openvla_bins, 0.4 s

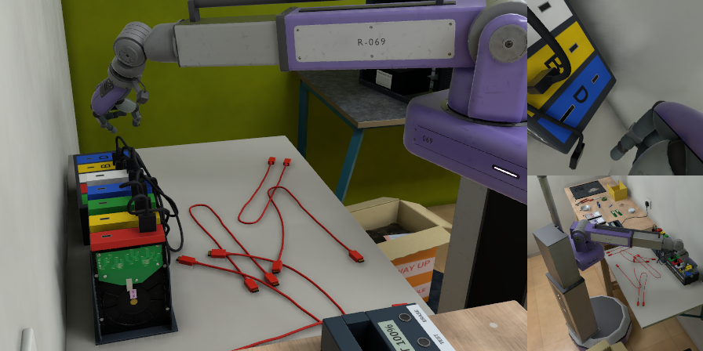R -305 -109 1325, 21 48 85, -96 28 7, 17, tips 15 22 122, 15 73 122, 7 36 86, -9 31 78, -19 32 71. Base. Camera 604, 2 -90 -43

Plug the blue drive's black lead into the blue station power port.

120 147 133 124 119 121 48 128 128 128 128 128 128 128 128 128 128 128 128 128 128 128 128 128 128
